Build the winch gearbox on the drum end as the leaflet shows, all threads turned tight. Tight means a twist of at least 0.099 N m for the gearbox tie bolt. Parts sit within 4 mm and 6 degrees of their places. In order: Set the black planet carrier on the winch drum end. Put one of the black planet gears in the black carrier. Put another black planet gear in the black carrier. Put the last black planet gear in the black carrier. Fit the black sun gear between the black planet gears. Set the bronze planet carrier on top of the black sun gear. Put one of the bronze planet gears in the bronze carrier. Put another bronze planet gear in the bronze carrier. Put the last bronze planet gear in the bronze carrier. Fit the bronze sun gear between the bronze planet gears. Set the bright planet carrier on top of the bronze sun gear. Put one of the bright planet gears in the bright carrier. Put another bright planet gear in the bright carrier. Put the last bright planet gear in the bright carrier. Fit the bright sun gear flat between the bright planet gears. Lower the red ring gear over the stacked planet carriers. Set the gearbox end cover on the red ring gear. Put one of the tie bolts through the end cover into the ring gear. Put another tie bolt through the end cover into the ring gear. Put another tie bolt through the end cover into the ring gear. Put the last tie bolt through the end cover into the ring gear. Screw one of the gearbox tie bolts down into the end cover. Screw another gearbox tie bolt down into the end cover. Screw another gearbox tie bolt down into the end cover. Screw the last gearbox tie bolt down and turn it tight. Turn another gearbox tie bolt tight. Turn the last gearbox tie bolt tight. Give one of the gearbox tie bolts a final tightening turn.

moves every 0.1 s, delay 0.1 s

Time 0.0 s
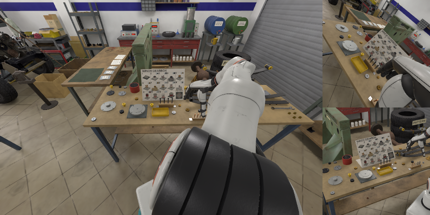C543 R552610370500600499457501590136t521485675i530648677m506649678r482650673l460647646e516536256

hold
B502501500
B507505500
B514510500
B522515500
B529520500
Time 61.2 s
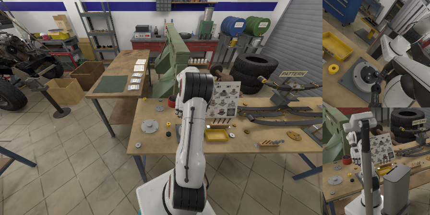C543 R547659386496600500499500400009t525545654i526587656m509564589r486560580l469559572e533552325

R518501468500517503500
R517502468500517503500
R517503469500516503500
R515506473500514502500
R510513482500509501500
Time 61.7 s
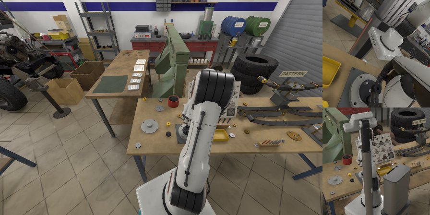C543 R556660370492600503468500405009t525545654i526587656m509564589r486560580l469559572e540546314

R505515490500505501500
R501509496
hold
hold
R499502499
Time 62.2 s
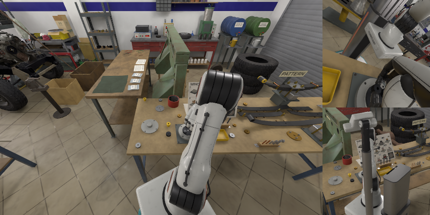C543 R559666365490599505459500409009t525545654i526587656m509564589r486560580l469559572e543545313

R498506499
R498507499
R499505499
R500503499
hold
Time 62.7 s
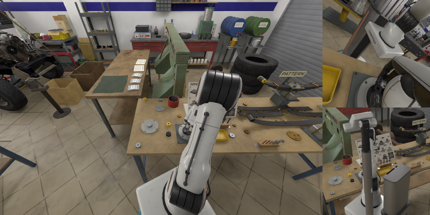C543 R559668365490599504459500409009t525545654i526587655m509564589r486560580l469559572e543546314

hold
R500498499
R500494499
R500495499
R500497499
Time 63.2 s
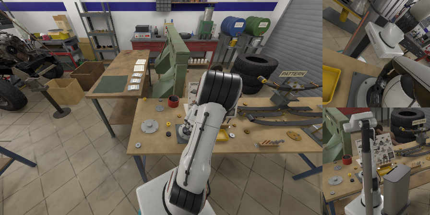C543 R559667365490599504459500409009t525545654i526587656m509564589r486560580l469559572e543546313

hold
hold
R499499499
hold
Rt502509498i501491496r499501499l500501500
R499500500
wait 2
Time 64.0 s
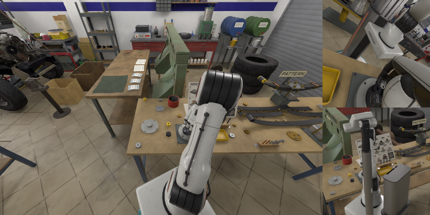C543 R558666364490599504459500409009t525545655i525587656m509564589r486561580l469559572e542545313

R500499499
hold
R499502499
R499505499
R499505499
R499504499
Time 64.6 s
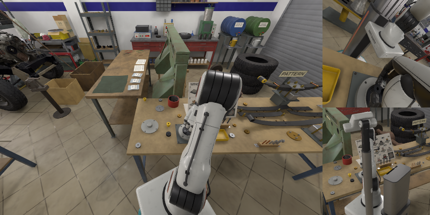C543 R558668365490599504459500409009t525545655i525587656m509564589r485561579l469560572e543546314

hold
R500501499
hold
R500499499
hold
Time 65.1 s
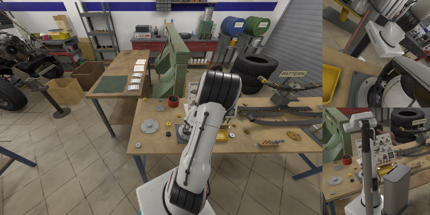C543 R558669364490599504459500409009t526545655i525587656m509564589r485561579l469560572e543546314

hold
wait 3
R500505499
R500511499
R500508500
R500502500t501509496
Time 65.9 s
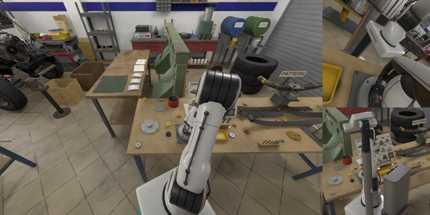C543 R558671364490599504459500409009t526545655i525587656m509564589r485561579l469560572e543547316

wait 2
Rt500505498i501496498
Rt500500501i500500501
Rt500499500i500501500
Rt500498500i499501500
Rt500498500i499502500
Ri500502500
hold
Rt501498501
hold
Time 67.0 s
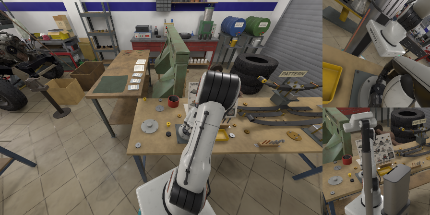C543 R558672364490599504459500409013t525542654i525589655m509564589r485561579l469560572e543547316

hold
R500490499i499501501r501500500l499500500
R500479499t500498501
R500474499t499500500m500498505r501499502l500499502
R499478499i500501500m500499508r500499506l502496505
R499487500m500499508r499498505l502497509
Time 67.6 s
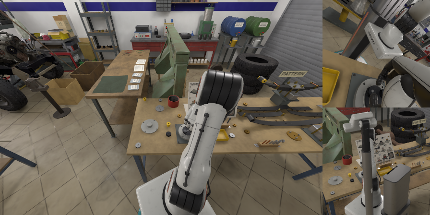C543 R558664364490599505459501409014t525541655i525590656m509563592r487560581l468559573e542545312

Ri500501501m500500509r499497509l501499505
Rt499501500m500499508r500498506l501500502
R500499499m500499506r500499507l501500502
Rm500500502r500500502
Rt500496505i498506507l500500502
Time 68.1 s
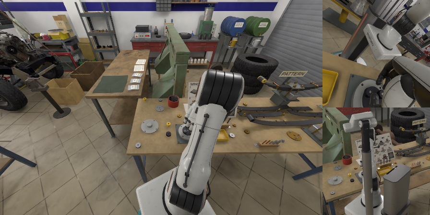C543 R558662364490599504459500409013t524542655i525592657m509561604r486557592l470556581e542544311

Rt500481517i496523519l500499502
Rt501460521i496543519m500500501r500500501
Rt499455514i500542510l501500502
Rt498466503i501524501r500500502l501500502
Rt497484498i501512498r500500501
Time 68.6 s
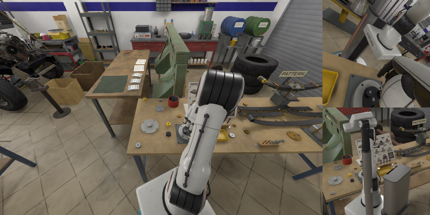C543 R558662364490599504459500409084t524496678i521641678m509562605r486557593l470556584e542544311

Rt498492498
hold
hold
R500498500t500507502i500498501
R499497500t500512502i500492502
R499496499t500511501i500489502
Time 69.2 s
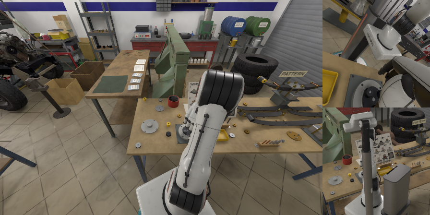C543 R558661364490599504459500409098t521486676i521648676m509562605r486557594l470555585e542544311

R499495499t500510500i500490500
R499495499500499500500t500509499i500496498
R499495499t500510500i500497498
R498494499t500511500i500494499
R498493500t500512500i500489500
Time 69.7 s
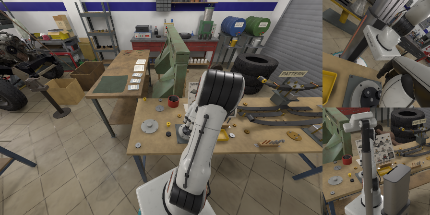C543 R558659364490599504460500408070t522505677i521631678m509562605r486557594l470555585e541544310

R497494500500499499500t500510500i500489500
R495495499500498499500t500509500i500488500
R493495499499498500500t500509500i500489500
R492495500499498500500t500509500i500488500
R491497500500497500500t500509500i500488500
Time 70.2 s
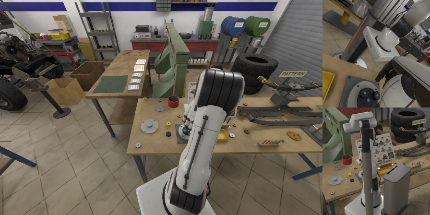C543 R556656364491600504462500408045t522521677i521613678m509562605r486557594l470555585e540543309

R490499499500497499500t500509500i500488500
R490500500500497499500t500510500i500487500
R490501500500496499500t500510500i500487500
R490501499500496500500t500511500i501488500
R489501499499497500500t499511500i500494500
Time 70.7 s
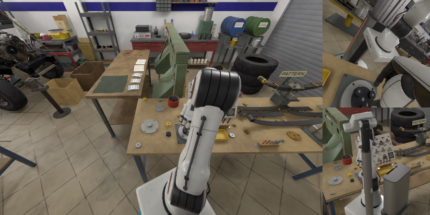C543 R551656365492600503468500405021t522536677i522593678m509562605r486557594l470555585e537542308

R490501500499497500500t500502499i500496499
R490501500500497499500t501505498i501492498m500500498r500500497l500500498
R490501499500497499500t500503500i500499500m499500501r499500500l501500500
R489501499500496500500t500503500i500499500m499500500r500500499l501500500
R490502500500496500500t500505499i500497499m500500497r500501497l500501498
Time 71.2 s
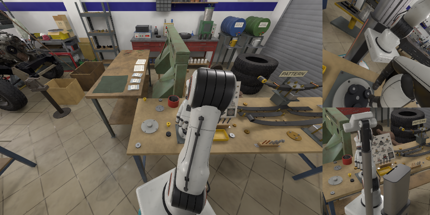C543 R545657365493600502473500404005t522546676i523582677m509562604r486557593l470555584e534542309

R490501500500497499500t500499500i500501500m500500501r500500501l500500501
R490501500500497499500t499499501i499503501m500500502l500500501
R490501500500497500500
R490501499500497500500
R490501499500497500500t500501500
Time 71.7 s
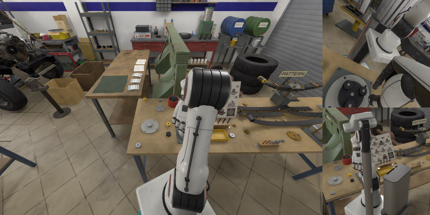C543 R540658365495600501480500402005t521547677i522585678m509562605r486557594l470556585e532542309

R490501500500496500500
R490502500500496500500
R490502499500497499500
R489501499500497499500
R490501500500497500500
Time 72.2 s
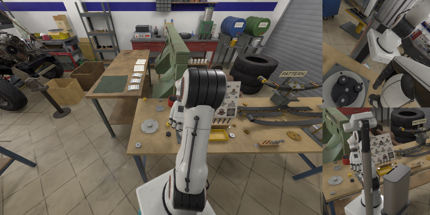C543 R534659365496600500486500401005t521547677i522585678m509562606r486557594l470556585e530542309

R490501500500497500500
R490501500500497500500
R490501499500496499500
R490501500500496499500
R490501500500497500500
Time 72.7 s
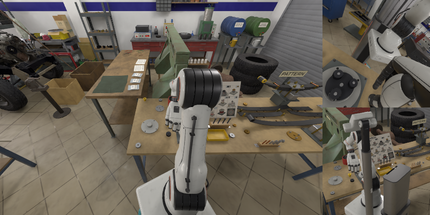C543 R529660365497600500493500400005t521547677i522585678m509562606r486557594l470556585e527542310

R490501500500497500500
R491501499500497500500
R491501499501497500500
R491501499501497500500
R491501500500497499500
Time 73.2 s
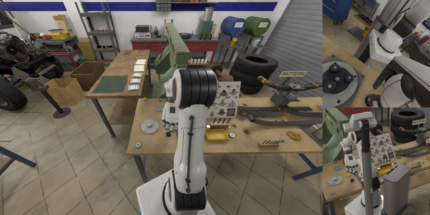C543 R524661365498600500498500400005t521547677i522585678m509562606r486557594l470556585e525542310

R492501500500497499500
R492500500500498500500
R493500499500498500500
R494501499500498500500
R495501499500498500500
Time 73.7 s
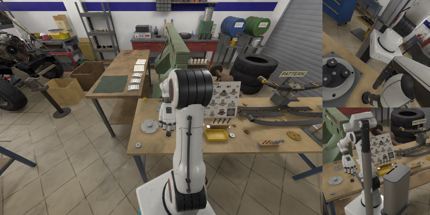C543 R519661365499600500504500400005t521547677i522585678m509562606r486557594l470556585e522543311

R495500499500498500500
R495500500500498500500
R496500500
R497500499500499500500
R497500499
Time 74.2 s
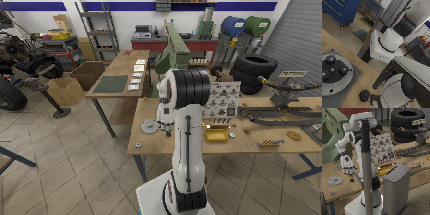C543 R516662365500600500507500400005t521547677i522585678m509562606r486557594l470556585e521543312

R497500499500499500500
hold
R500500499
hold
hold
R504507498
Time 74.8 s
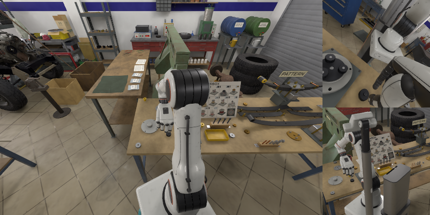C543 R515662365500600500509500400005t521547677i522585678m509562606r486557594l470556585e521543312

R507516497
R506520498
R504517499
R502513499
R501509499
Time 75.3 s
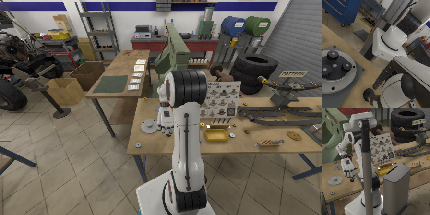C543 R517670365500600499509499400005t521548677i522585678m509562606r486557594l470556585e521545315

R501504499
R501501499
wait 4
Rt501499500
R501500499
hold
hold
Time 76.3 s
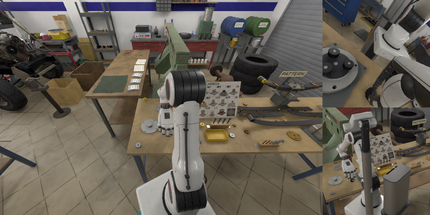C543 R518673365500600500509500400005t521547677i522585678m509562606r486557594l470556585e521546316

hold
Rt500505500i501494500
hold
Rt500505500i501494500
R500501500t500500499i501494500
Rt500503499i500497499
Rt501507498i501494497m500500498r500500498l501500498
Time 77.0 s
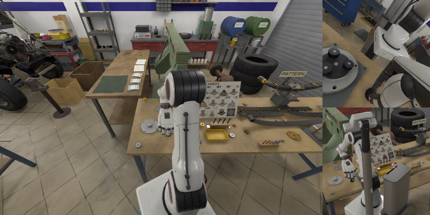C543 R518672365500600499509499400000t521550677i523580679m509562606r486557594l470556585e521546316

Rt501511497i501491496m500499495r500500496l501500496
Rt501511497i502489496r500500496
Rm500500495r500500496l501501496
Rm500500495r500500496l501501496
Rr500501496
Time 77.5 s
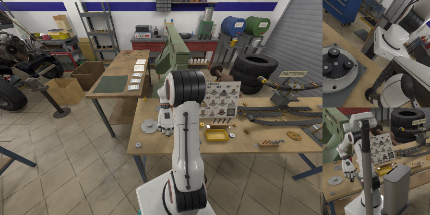C543 R518673365500600499509499400000t521550677i523580678m509561600r486557589l470556580e521546316

Rm500500496r500501496l500501497
Rm500500496r500501496l500501497
R501495499
R501484499m500500496r500501497l500501497
R504472500501498500500t501508498i501492498m500501496r499501497
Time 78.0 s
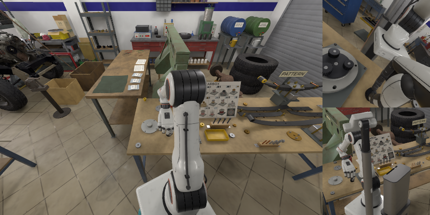C543 R518672365500600499509499400000t521550677i523580678m509562594r486558583l470558575e521545316

R511463500501496500500t501507498i501493498r499502498l500501499
R523466501500492500500i501492497m500501499r499502499
R537475503499487499500t501508498i501491497r500502499
R545483504499484499500t501510498i501490497m500501499r500502499l500500499
R547486503499483499500t501511497i502489497
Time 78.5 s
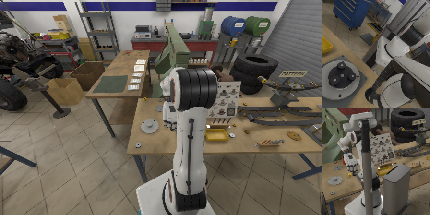C543 R528656366499600501521501402000t521550677i523580678m509563590r486560580l469559573e524541307

R547489503500482498500
R545493503500483498500i502489496
R537502503500487498500
R521513502500493498500
R508515500500497498500
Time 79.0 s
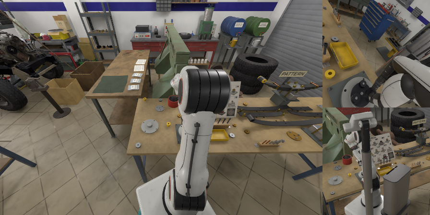C543 R551652368498600500549501413000t521551677i523580679m509564589r486561580l468559572e528539303

R502508500
hold
R500499499
hold
hold
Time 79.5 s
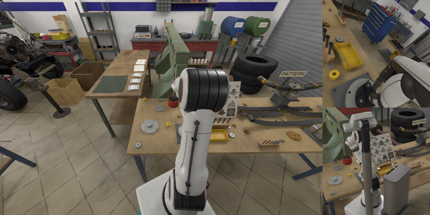C543 R553656368500600500551500414000t521551677i523580679m509564589r486561580l468559572e528540305

R500503499500499500500
R501506499
R500507499
R500505500
hold
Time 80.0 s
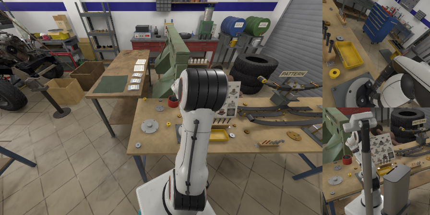C543 R553659368500600500552500415000t521551677i523581679m509564589r486561580l468559572e528540306

hold
hold
R500502499
R500505499
R500507500
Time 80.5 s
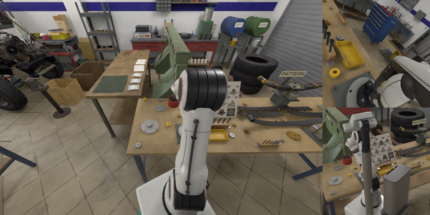C543 R553660368500600500552500415000t521551677i523581679m509564589r486561580l468559572e528540306

R500506500
hold
hold
R500501499t501510497
Rt501507498i501493498m500500503r500499502l501499502
Rt501501499i500500499m500499505r500495505l501499504
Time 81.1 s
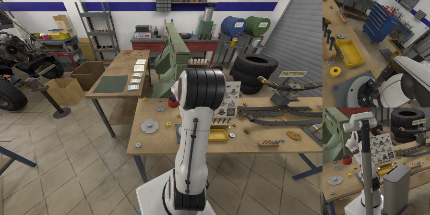C543 R553662368500600500552500415000t521551677i523580678m509564589r486561580l468559572e528541308

Rt500497500i499505500m500498513r500497512l501497510
Rt500496500i499506500m500499508r500498510l501498506
R501500499t500496500i499507500
Rt500497500m500500503r500500503l500500502
Rt500498500i498507501m500499505
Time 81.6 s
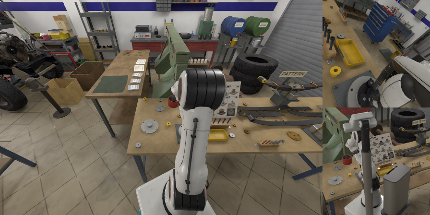C543 R553663368500600500552500415004t521547676i523583677m509562600r486557592l469556581e528541308

Rm500500503l500500503
Ri499506502m499500502l501500502
Rt501500501i499506502
Rt501501500i499506502m500500501
Ri499507502
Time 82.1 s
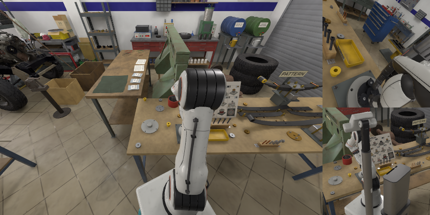C543 R553662368500600500552500415006t521546677i522585678m509562605r486557594l470556584e528541307

hold
R501495499
R501485499
R501476499t500495500i499509500
R501473499t500489500i500508499
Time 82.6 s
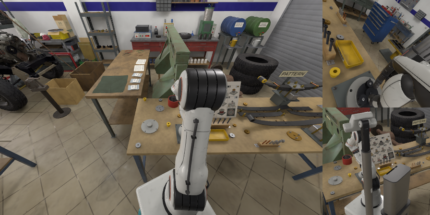C543 R553660368500600500552500415008t522547676i521591679m509562606r486557594l470556584e528540306

R500479499t500485500i500511499
R500490500t500483500i500513499
R500498500t500486500i500511499
Ri500507500
hold
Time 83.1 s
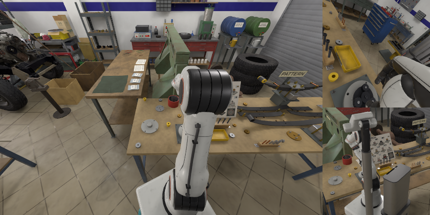C543 R553651368500600500552500415037t521526676i521607678m509562606r486557594l470556584e528539302

hold
hold
B497495500
B491486500
B484476500
